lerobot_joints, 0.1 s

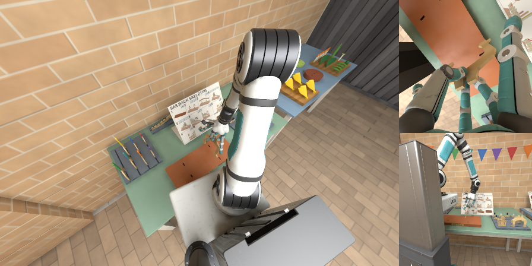R joints 29 23 131 21 40 32, 386 -115 170, -6 29 -95, 19 -94 -30, 3, tips 0 -8 146, 95 -32 143, 6 8 146, -6 8 146, -95 -32 143. Torso joints 759. Base. Camera 7 156 913, 51 -23 -83, -41 -91 0
{"j1.pos": 29.2, "j2.pos": 23.1, "j3.pos": 130.6, "j4.pos": 21.2, "j5.pos": 39.6, "j6.pos": 31.5, "grip.pos": 2, "thumb_x.pos": 0.0, "thumb_y.pos": -7.7, "thumb_z.pos": 145.7, "index_x.pos": 95.5, "index_y.pos": -31.6, "index_z.pos": 142.8, "middle_x.pos": 5.9, "middle_y.pos": 8.1, "middle_z.pos": 146.1, "ring_x.pos": -5.9, "ring_y.pos": 8.1, "ring_z.pos": 146.0, "little_x.pos": -95.5, "little_y.pos": -31.6, "little_z.pos": 142.8, "t1.pos": 758.7, "forward.pos": 0.0, "left.pos": 0.0, "turn_left.pos": 0.0}

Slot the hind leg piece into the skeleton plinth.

{"j1.pos": 33.9, "j2.pos": 28.4, "j3.pos": 128.5, "j4.pos": 20.8, "j5.pos": 37.5, "j6.pos": 27.2, "grip.pos": 7, "thumb_x.pos": 0.0, "thumb_y.pos": 16.0, "thumb_z.pos": 127.9, "index_x.pos": 99.3, "index_y.pos": -32.9, "index_z.pos": 140.0, "middle_x.pos": -7.9, "middle_y.pos": -10.9, "middle_z.pos": 130.3, "ring_x.pos": 7.0, "ring_y.pos": -10.0, "ring_z.pos": 131.0, "little_x.pos": -99.3, "little_y.pos": -32.9, "little_z.pos": 140.0, "t1.pos": 758.8, "forward.pos": -0.2, "left.pos": 0.1, "turn_left.pos": 0.0}
